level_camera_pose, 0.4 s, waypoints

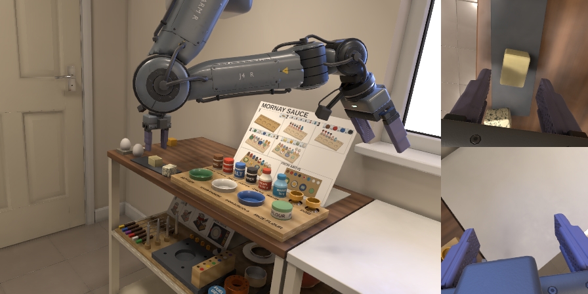R 370 158 717, 61 79 9, 25 -9 -96, 94. L -212 372 1235, 0 100 0, 74 0 67, 56. Base. Camera 453, 2 27 96, 100 -9 0
R593540429561579509525491404094 L447593559500600500574500567056 B500500500

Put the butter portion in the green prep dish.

L447604559500600500574500567029
